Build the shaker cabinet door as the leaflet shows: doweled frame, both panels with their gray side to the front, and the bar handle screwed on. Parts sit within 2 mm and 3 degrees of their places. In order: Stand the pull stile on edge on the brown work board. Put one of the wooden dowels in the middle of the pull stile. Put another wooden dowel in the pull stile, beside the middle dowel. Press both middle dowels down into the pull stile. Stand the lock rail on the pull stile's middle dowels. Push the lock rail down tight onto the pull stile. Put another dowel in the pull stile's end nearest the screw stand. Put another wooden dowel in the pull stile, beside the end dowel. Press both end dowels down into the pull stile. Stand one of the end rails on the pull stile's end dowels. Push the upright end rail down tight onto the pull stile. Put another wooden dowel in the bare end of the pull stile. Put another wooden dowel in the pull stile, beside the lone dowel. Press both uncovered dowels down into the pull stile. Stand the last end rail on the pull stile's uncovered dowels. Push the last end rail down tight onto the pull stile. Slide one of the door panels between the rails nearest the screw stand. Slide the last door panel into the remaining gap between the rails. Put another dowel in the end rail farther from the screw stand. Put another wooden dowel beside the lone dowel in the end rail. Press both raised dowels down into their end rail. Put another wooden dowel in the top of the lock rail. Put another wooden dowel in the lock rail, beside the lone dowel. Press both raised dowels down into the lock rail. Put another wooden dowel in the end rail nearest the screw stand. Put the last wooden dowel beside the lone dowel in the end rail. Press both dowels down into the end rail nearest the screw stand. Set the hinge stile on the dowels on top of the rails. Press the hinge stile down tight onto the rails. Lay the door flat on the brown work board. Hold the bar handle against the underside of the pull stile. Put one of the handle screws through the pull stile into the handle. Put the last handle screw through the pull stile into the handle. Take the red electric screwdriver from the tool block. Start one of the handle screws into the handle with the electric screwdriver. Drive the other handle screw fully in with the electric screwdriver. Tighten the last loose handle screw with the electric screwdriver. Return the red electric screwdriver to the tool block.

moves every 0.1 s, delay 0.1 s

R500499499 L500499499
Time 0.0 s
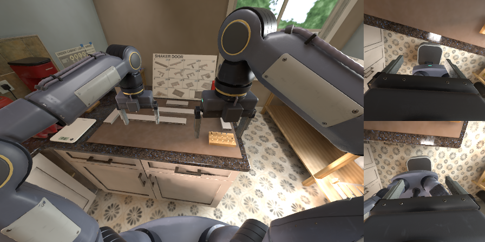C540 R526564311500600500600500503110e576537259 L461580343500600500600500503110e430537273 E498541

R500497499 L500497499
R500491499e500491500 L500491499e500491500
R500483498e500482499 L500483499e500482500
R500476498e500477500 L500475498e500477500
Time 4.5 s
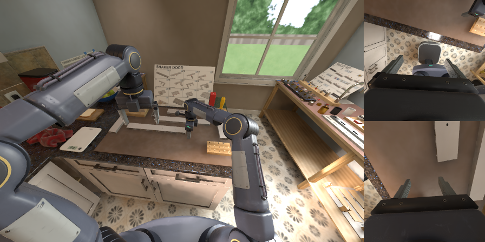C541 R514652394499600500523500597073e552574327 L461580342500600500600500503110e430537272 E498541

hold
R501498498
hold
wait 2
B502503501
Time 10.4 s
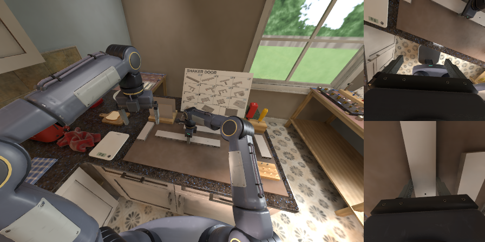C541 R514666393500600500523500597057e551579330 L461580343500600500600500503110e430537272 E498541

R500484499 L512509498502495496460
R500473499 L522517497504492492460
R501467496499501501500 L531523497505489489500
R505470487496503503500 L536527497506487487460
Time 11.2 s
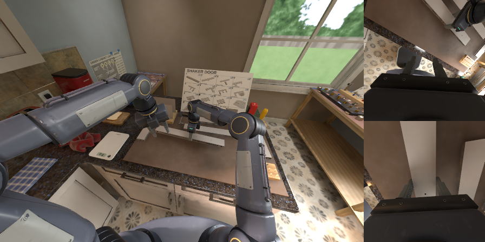C541 R518652385494599490530512595057e557571325 L481596342522597514593475526038e427536266 E498541

R522491461486510507500 L537527498507486486500
R522491462486509508500 L536527498507487486500
R522491462485509508500 L535527499506487487500
R520491463485510508500 L535527499506486487500
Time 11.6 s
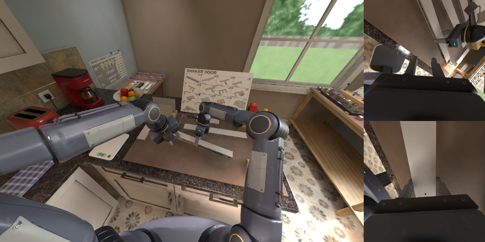C540 R526649370481594473540533586057e569567319 L496608341536589528580455540037e427536265 E498541

R518490465486510507500 L535527499507486486500
R514490467486509507500 L534527498507487486500
R510489468486509507500 L533527499506488487500
R505489472486510507500 L531527504505491490500
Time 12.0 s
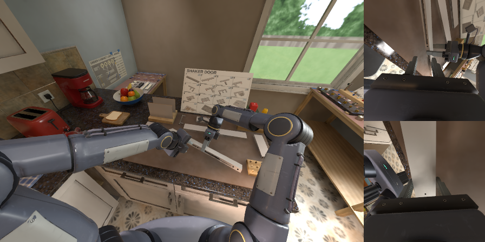C540 R533645356466584458546553571057e579564313 L510619341545578543561438549037e434535269 E498541

R501488477488509507500 L526525508504494494500
R499490484491506505500 L518521511502497497500
R498493490494504503500 L511515510
R497496495 L504509506
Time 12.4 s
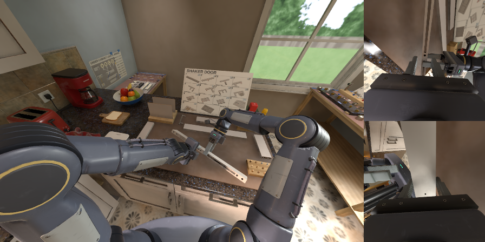C540 R534641346453573450548568555057e584563309 L520630344548571551549430551037e452535273 E498541

L501503501
hold
R500499499500500501500
hold
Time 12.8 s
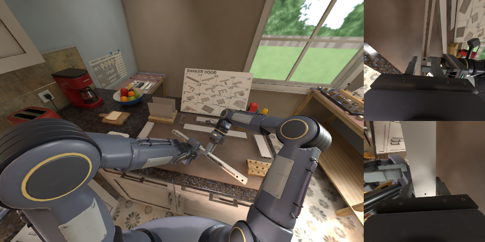C540 R534641345451571449549570552057e585563309 L522632346548571551549429551037e455536275 E498541

hold
R499498499
hold
R498498499 L498499498
L498498497
hold
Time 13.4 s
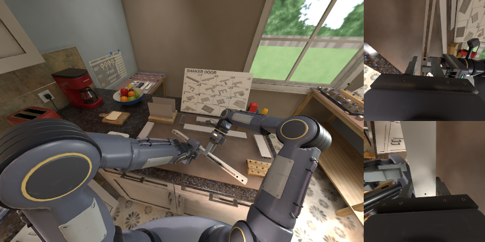C540 R534641345451571449548571552057e585563309 L522632346548571551549430551037e455536275 E498541

hold
R499499499
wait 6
R499498499
hold
hold
L502503502
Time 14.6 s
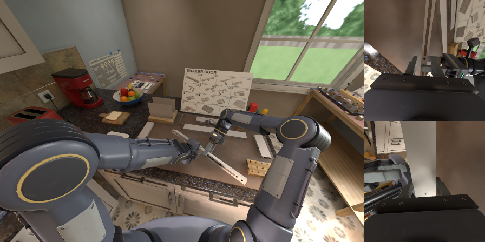C540 R533641345451571449548571552057e585563309 L522632346548571551549430551037e455536274 E498541

L505508506501500500500
L508513509
L509514511
L508513510
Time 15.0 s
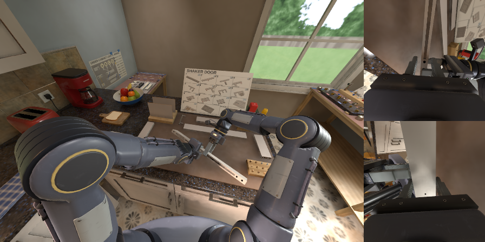C540 R533641345451571449548571552057e585563309 L525636349548571552549429551037e459537277 E498541

L507511507
L504506503
hold
hold
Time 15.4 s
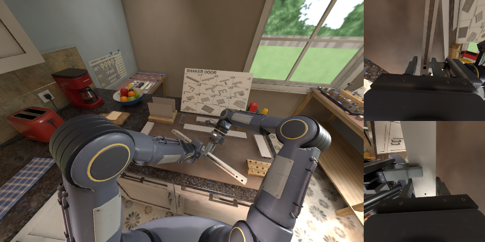C541 R533641345451571449548571552057e585563309 L527640352548571552549429551037e465540282 E498541

L499499499500500500464
hold
hold
hold
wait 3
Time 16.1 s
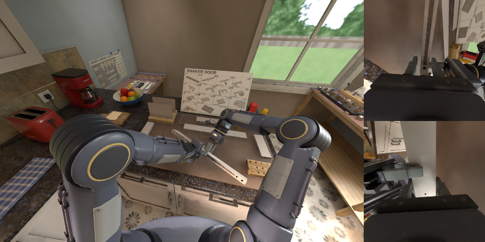C540 R533641345451571449548571552057e585563309 L527640352548571552549429551032e465540282 E498541

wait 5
R499499499500500500518
hold
hold
hold
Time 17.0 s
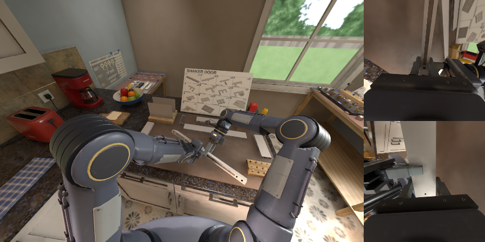C540 R533641345451571449548571552057e585563309 L527640352548571552549429551019e465540282 E498541

hold
hold
R502496501
R505491505
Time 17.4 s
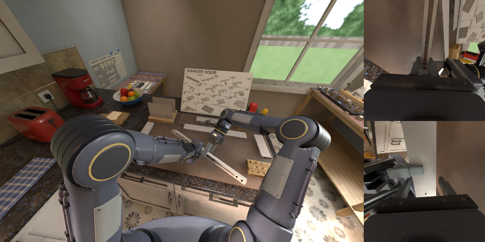C540 R533641345451570449548571552075e585563309 L527640352548571552549430551019e465540282 E498541

R512485504501502498500
R519479499502505495500
R524480488504508492500
R525485475505510489500
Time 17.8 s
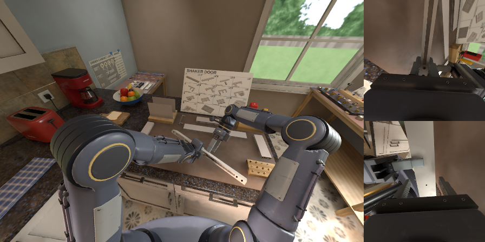C541 R540634346452574453554568551075e585560305 L527640352548571552549430551019e465540282 E498541

R524490466506512488500 L499498498
R524491463506513487500
R524491463506513487500 L499500500499500500500
R525491463505513487500 L498501504496499500500
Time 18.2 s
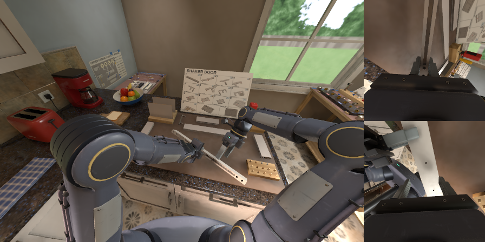C540 R550630332459585467573552544075e585547285 L527640352548571552549430551019e465540282 E498541

R525491464505513487500 L496504511491498500500
R525491464506513487500 L494506518486497500500
R524491464506512487500 L494507521484496501500
R525491462505512487500 L495505520483494504500e481521535
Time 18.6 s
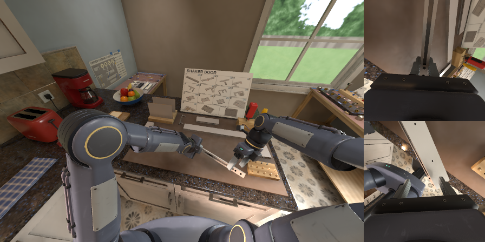C540 R561627317470594482588534532075e580538261 L526643358545579542548439563019e457543292 E498541

R526490462505513487500 L497503517483492506500e496518526
R527490462506513487500 L497502516484491508500
R525490464505512487500e466503450 L498502514486491509500
R524491465505512488500 L498502513488491510500
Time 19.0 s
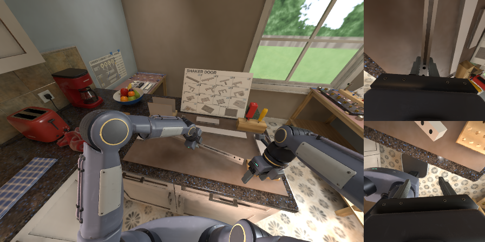C540 R572623302486599494597515517075e569537236 L525645365532591525545462581019e455551304 E498541

R521492470504510490500 L498502512488490510500
R516493477503508492500 L498501511488489510500
R508496487501504495500 L499502510489489510500
R503498494 L498503510489488511500
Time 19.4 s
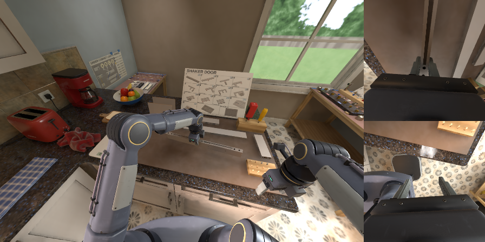C540 R580620291499600501600501504075e555540221 L525646371515598512536484592019e465558310 E498541

L498508508491490510500
R499499499500500500500 L498515506493492507500
L498520503496495504500
L498520502
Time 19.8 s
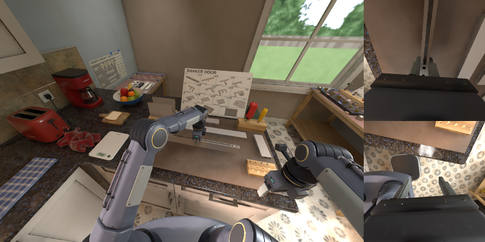C540 R580620290500600500600500503075e554540219 L524651374501600501524499597019e475568315 E498541

L499514500
L499506499
hold
hold
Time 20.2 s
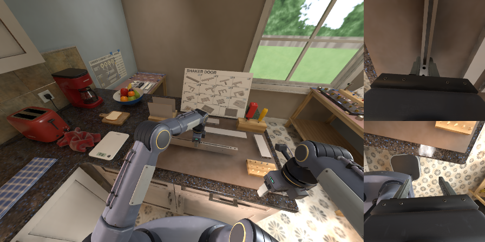C540 R580620291500600500600500503075e554540219 L524657375500600500523500597019e477572317 E498541

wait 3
L499497499
hold
hold
L500498499
hold
hold
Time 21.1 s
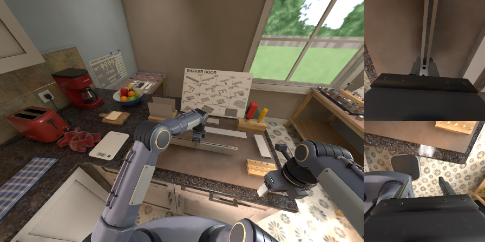C540 R580620291500600500600500503075e554540219 L524656375500600500523500597019e477572317 E498541

hold
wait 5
L498503500
L498508500
L498510500
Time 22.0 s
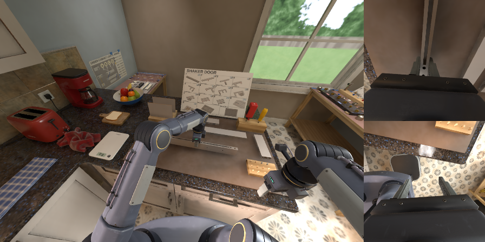C540 R580620291500600500600500503075e554540219 L524658375500600500523500597019e477572317 E498541

L499506499
L499503499
hold
hold
hold
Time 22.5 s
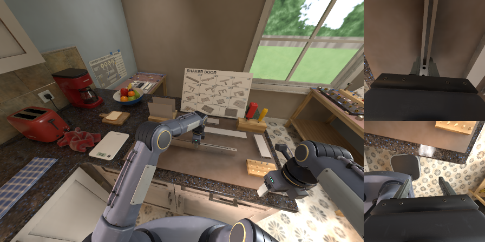C540 R580620291500600500600500503075e554540219 L524660375500600500523500597019e477574318 E498541

hold
L499500499500500500517
hold
hold
hold
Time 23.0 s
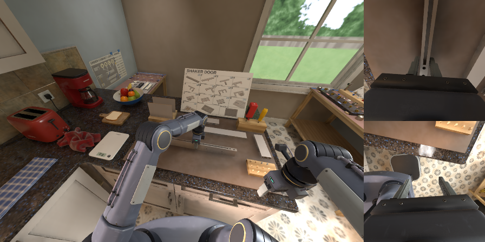C540 R580620291500600500600500503075e554540219 L524660375500600500523500597034e477574318 E498541

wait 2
R501501502500501500460 L500494499
R503505509500502500460 L500487499
R507512520500503500460 L499475499
R512519531500505500460 L497464497
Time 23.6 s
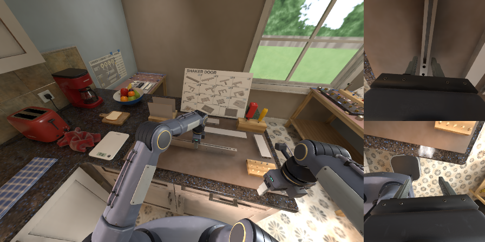C540 R581621292500600500600500502068e556539222 L524658375500600500523500597036e477573318 E498541

R516524540500506500464 L490458492500503500500
R517526543501507499500 L478461482500508500500
R516527544501507499500 L467466473500511500500
R516526544501507500500 L461470469500513500500
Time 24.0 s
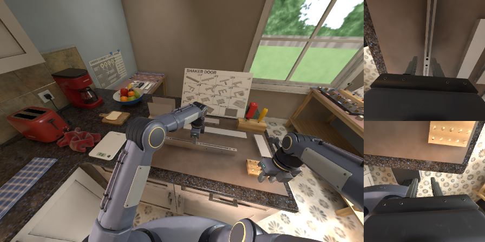C540 R587630308500600500600500494027e568536240 L520643372500600500528500596036e472563313 E498541

R517527545501507500500 L459473467500514500500
R518527545501507499500 L458477467499514501500e459472474
R516527543501507499500 L457479465499515501500
R514526538501506499500 L457483465499515501500
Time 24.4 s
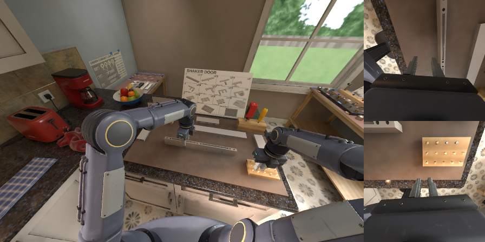C540 R595642327500600500599500484018e582540263 L503632359500600501546499589036e455549301 E498541

R511525528501505499500 L456486463499515500500
R506522514 L454488463499515500500
R501515503 L454490463499515500500
L455492462499515501500
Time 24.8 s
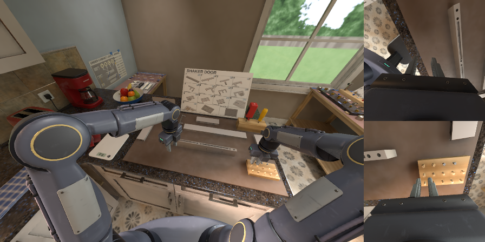C541 R600653338500600500597500477018e589546277 L486626345500600500564500577036e439540287 E498541

L455495462499515501500
R499499499500500500500 L455497463499515500500
L456498463499515500500
L456498462500515500500
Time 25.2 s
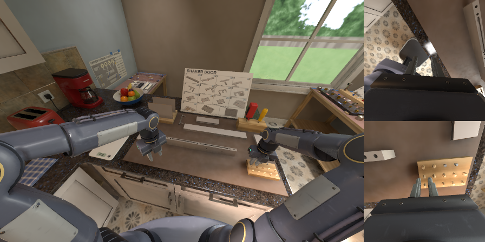C540 R600655339500600500597500477018e590547278 L467624330500600500579500561036e426537269 E498541

L455499462500515501500
L455499461499515501500
L456499462499515500500
R500499500 L457498462499515500500
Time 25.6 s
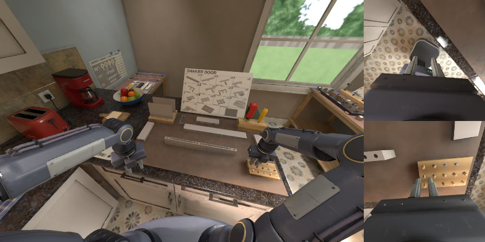C540 R600655339500600500597500477018e590547278 L449623315500600500591500542036e419538248 E498541

L457497463500514501500
L456496462500515501500
L457495462500515500500
L458493462500514500500
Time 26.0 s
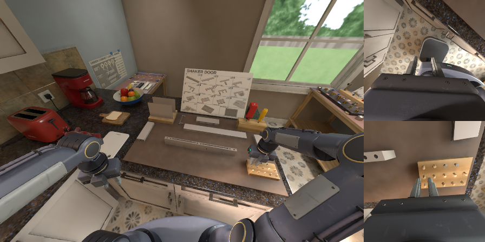C540 R600655339500600500597500477018e590547279 L431622300500600500598500522036e417543226 E498541

L464493468500512500500
L474494478499509501500
L485496488499505501500
L493498495
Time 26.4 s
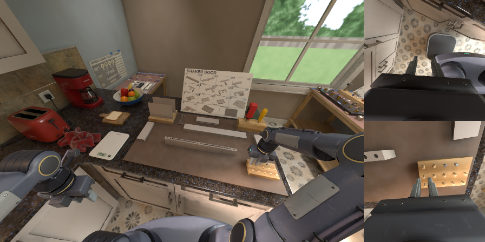C540 R600655339500600500597500477018e590547279 L417620287501600501600499504036e418550210 E498541

hold
hold
hold
hold
hold
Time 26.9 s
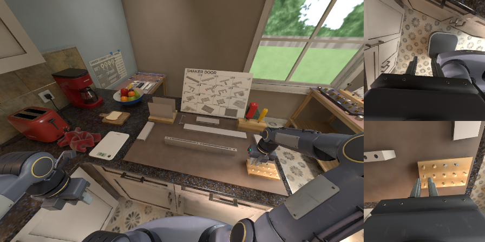C540 R600655339500600500597500477018e590547279 L415620286500600500600500503036e418551208 E498541

R501500500 L501501500
hold
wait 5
R499506499
R499511500
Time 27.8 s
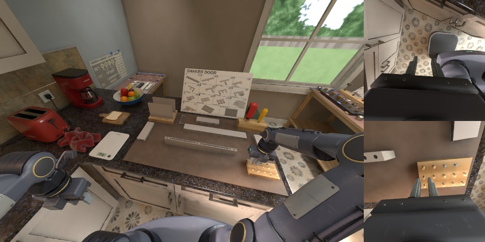C540 R600655339500600500597500477018e590547279 L416620286500600500600500503036e418551209 E498541

R499514500
R499512500
R499508499
hold
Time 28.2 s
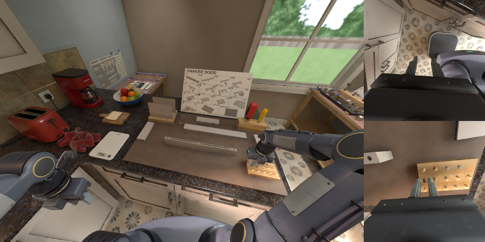C540 R600660339500600500597500477018e592549282 L416620286500600500600500503036e418551209 E498541

hold
R500499499500500501482
hold
hold
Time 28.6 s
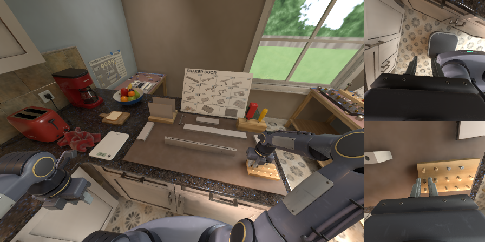C540 R600661339500600500597500477018e592549282 L416620286500600500600500503036e418551209 E498541

hold
hold
hold
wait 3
R500492499
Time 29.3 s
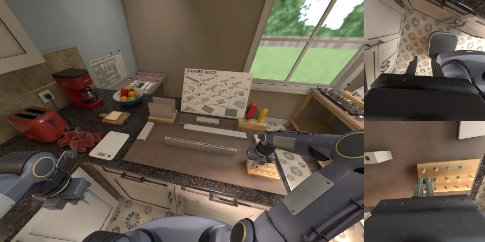C540 R600661339499600500597501477006e592549282 L416620286500600500600500503036e418551209 E498541

R500484499
R498475500
R493470502
R482467508
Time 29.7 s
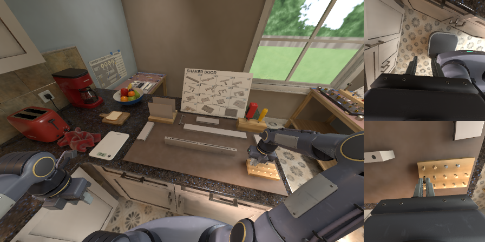C540 R600655339500600500597501477006e590547279 L416620286500600500600500503036e418551209 E498541

R470468514
R461471518
R458472519
R457475519
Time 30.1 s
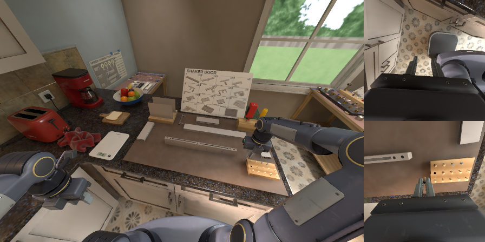C540 R589642345500600500597500477006e586544277 L416620286500600500600500503036e418551209 E498541

R455478520500500500500
R453483521
R453488522e494506523
R451492522e492508527
